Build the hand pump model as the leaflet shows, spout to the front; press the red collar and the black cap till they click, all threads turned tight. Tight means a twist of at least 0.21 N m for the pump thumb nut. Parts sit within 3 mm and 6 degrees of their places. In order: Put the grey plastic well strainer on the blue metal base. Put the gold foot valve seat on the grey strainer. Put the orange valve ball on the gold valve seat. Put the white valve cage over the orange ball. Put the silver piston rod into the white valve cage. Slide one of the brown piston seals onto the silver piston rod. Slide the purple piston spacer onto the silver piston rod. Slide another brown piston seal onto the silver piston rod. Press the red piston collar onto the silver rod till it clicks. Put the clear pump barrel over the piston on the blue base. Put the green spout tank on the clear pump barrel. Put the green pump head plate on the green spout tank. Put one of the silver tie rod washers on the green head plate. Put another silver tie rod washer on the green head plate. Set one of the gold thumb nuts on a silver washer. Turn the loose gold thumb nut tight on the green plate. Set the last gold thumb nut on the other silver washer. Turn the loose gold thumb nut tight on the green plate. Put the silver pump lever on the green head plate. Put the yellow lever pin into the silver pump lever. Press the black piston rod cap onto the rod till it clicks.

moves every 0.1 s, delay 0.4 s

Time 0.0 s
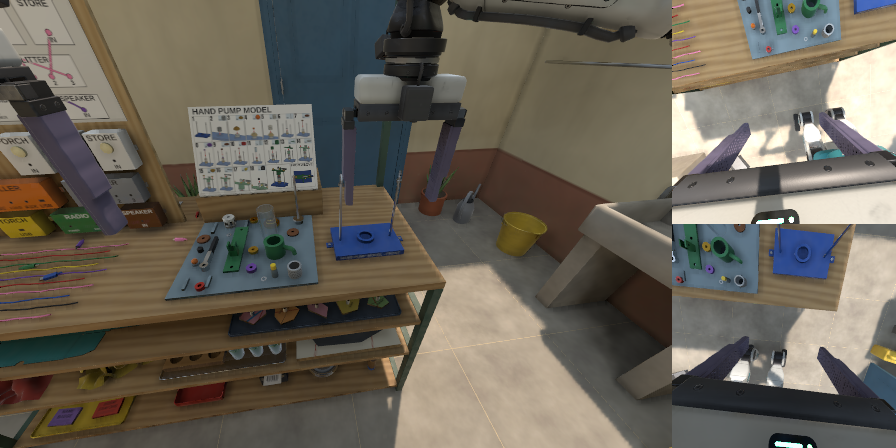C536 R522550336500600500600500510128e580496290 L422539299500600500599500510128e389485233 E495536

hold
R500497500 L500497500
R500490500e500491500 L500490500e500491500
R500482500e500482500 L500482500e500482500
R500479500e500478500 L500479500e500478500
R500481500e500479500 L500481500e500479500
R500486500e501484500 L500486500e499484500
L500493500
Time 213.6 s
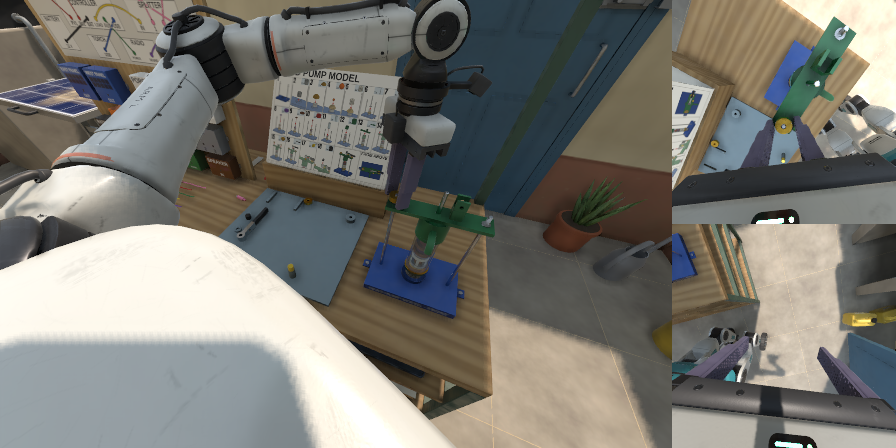C546 R616549211500600500572500430128e605515145 L530577343500600501539501408037e456519344 E545546

L500500500500447500500e499494498
L500500500500448500500
L500499500500448500500
L500500500500448500500e499493498
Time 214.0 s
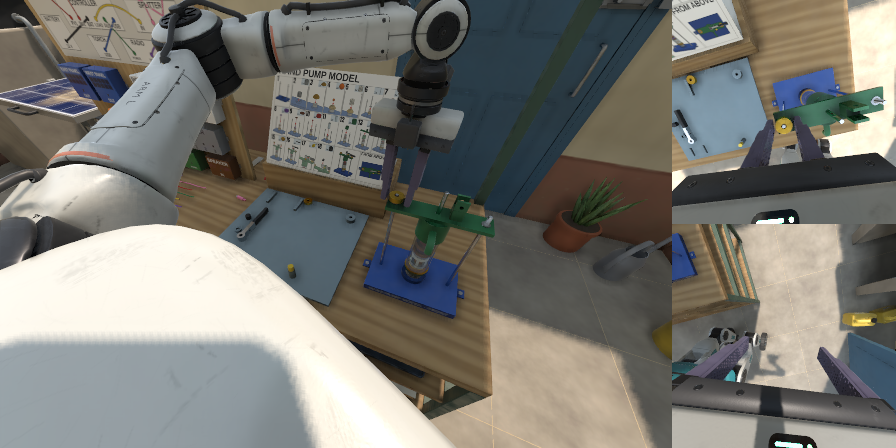C546 R616549211500600500572500430128e605515145 L530577343500600500593500462037e456517343 E545546

L500500500500448500500
L500500500500449500463
L500500500500459500500
L500500500500472500500
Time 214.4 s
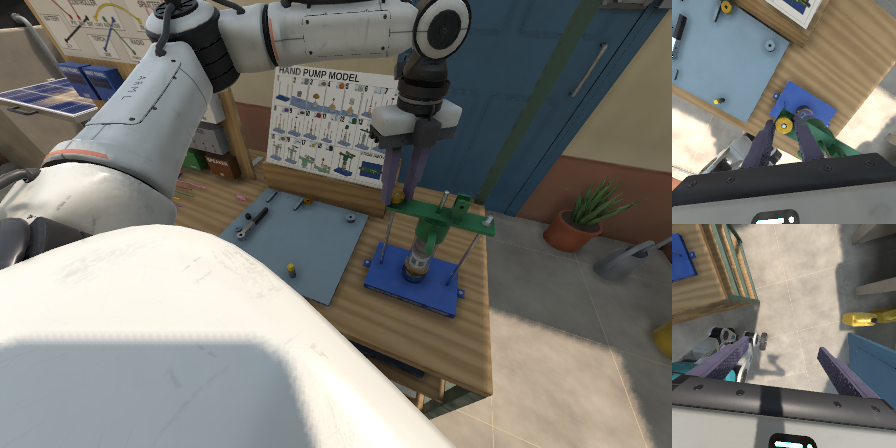C546 R616548211500600500572500430128e605515145 L530576343500600500592500539037e456515343 E545546

L500500500500486500500
hold
hold
L500500500500500500500
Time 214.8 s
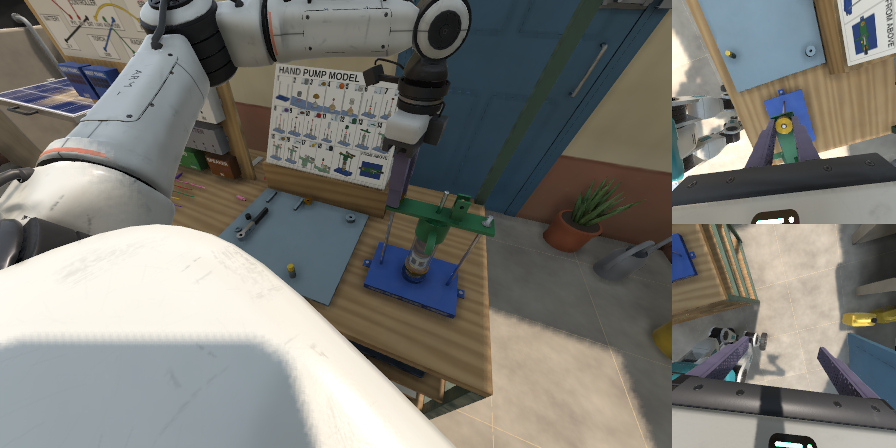C546 R616548211500600500572500430128e605515145 L530576343500600500548500588029e456512342 E545546

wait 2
L500500500500514500500
L500500500500530500500e499500500
L500500500500542500500
L500500500500548500500
L500500500500551500500
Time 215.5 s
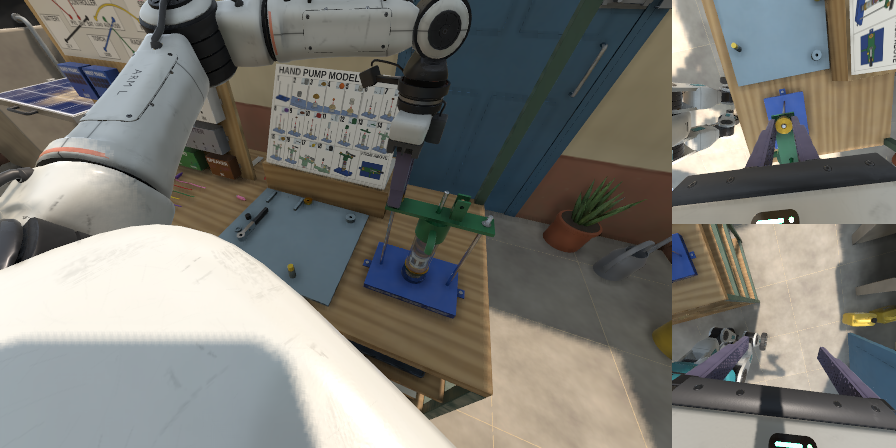C546 R616548211500600500572500430128e605515145 L530576343500600500541500591029e456512342 E545546

L500500500500552500500e499503501
L500500500500553500500
L500500500500553500500
L500500500500552500500
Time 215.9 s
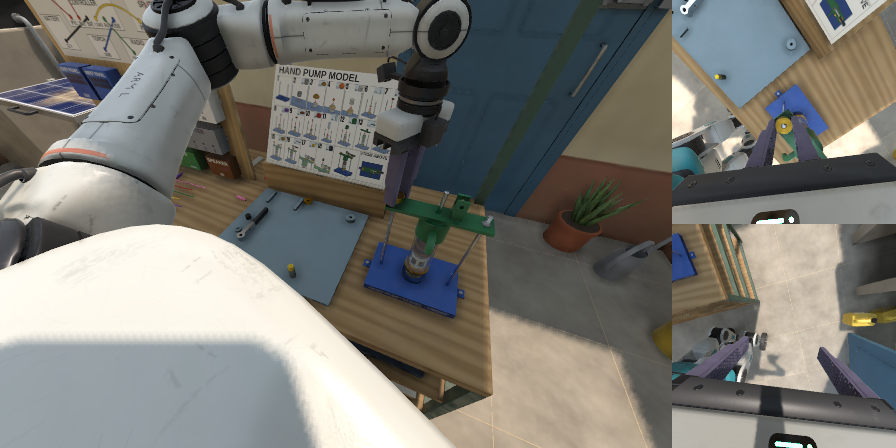C546 R616548211500600500572500430128e605515145 L530576343500600500584500555029e456514342 E545546

L500500500500552500500e500503501
L500500500500553500500
L500500500500553500500
L500500500500552500500
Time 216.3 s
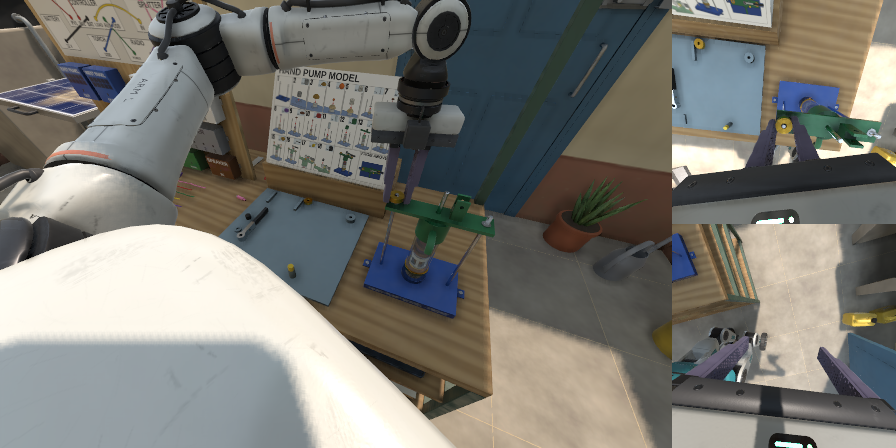C546 R616548211500600500572500430128e605515145 L530577343500600500598500479029e456516343 E545546

L500500500500552500500e501501500
L500500500500552500500
L500500500500553500500
L500500500500553500500
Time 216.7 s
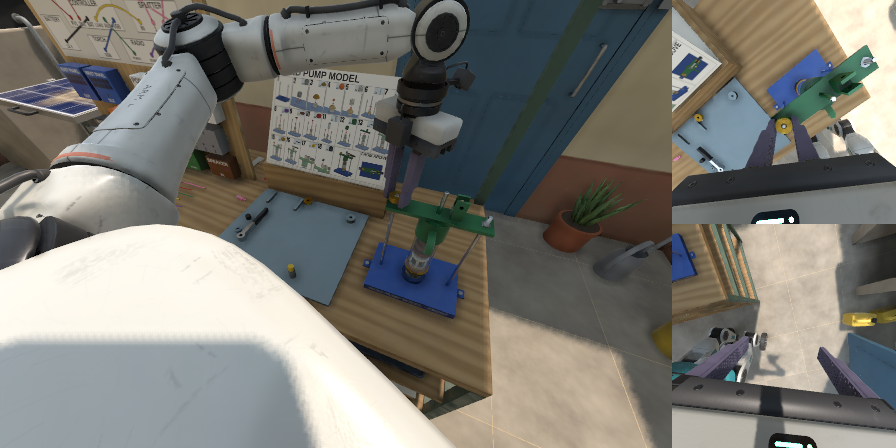C546 R616549211500600500572500430128e605515145 L530577343500600500554500416029e456518344 E545546

L500500500500552500500e501503501
L500500499500552500500
L500500499500553500500
L500500499500553500500e501502500
